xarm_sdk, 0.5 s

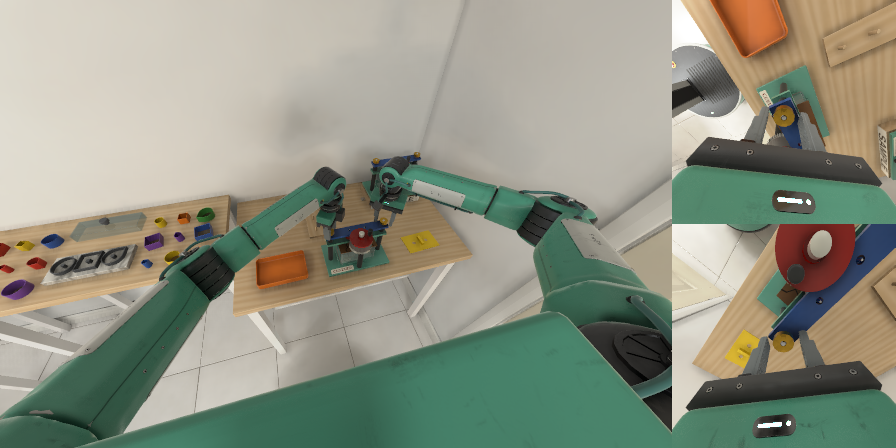R 621 -317 988, 0 0 -100, 61 79 0, 44. L 617 -119 990, 1 1 -100, 83 -56 0, 44. Base. Camera 133 -21 1586, 64 -16 -75, -24 -97 0
right.set_servo_cartesian([621.4, -316.7, 987.5, -179.7, -0.1, 142.4])
right.set_gripper_position(340)
left.set_servo_cartesian([616.6, -118.7, 989.8, 179.8, -0.5, 56.1])
left.set_gripper_position(340)
base.move(0.0, 0.0, 0.0)

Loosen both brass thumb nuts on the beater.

right.set_servo_cartesian([620.7, -317.0, 987.4, -179.6, 0.6, 77.9])
left.set_servo_cartesian([616.8, -118.2, 989.2, 180.3, -0.1, -8.4])
